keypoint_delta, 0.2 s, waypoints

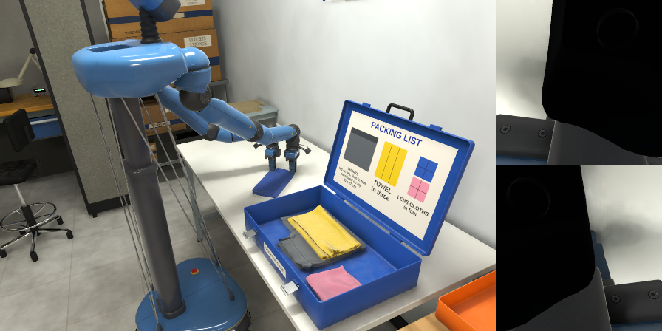R 181 837 1645, -1 100 -2, 41 3 91, 17. L 76 837 1689, -1 100 -3, -40 -3 -91, 14. Base. Camera 850, -3 43 90, 100 7 0

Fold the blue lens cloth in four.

R499505498503501505497501491 L500504497500501506496500498 B500500500
